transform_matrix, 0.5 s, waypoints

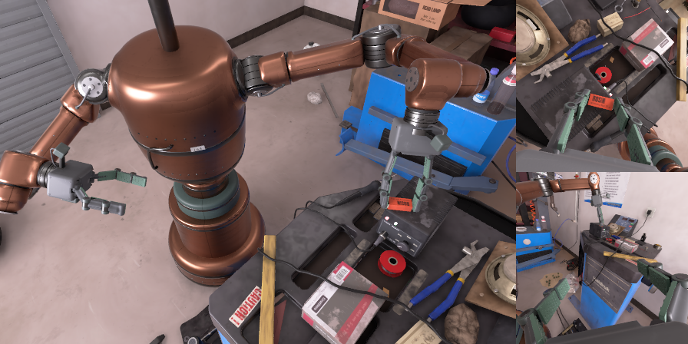R 489 -36 123, 10 96 -27, 91 2 42, 138. L 520 577 123, 37 -6 -93, -17 -99 0, 56. Camera 985 276 718, -69 -3 -73, 0 100 -3
right matrix: -0.410 0.906 0.101 0.489 0.291 0.025 0.957 -0.036 0.864 0.422 -0.274 0.123; gripper: 0.138
left matrix: 0.913 -0.170 0.371 0.520 -0.159 -0.985 -0.061 0.577 0.375 -0.003 -0.927 0.123; gripper: 0.056

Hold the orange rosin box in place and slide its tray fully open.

right matrix: -0.411 0.906 0.102 0.489 0.291 0.025 0.957 -0.035 0.864 0.422 -0.273 0.123; gripper: 0.098
left matrix: 0.914 -0.165 0.370 0.520 -0.153 -0.986 -0.060 0.577 0.375 -0.002 -0.927 0.123; gripper: 0.076
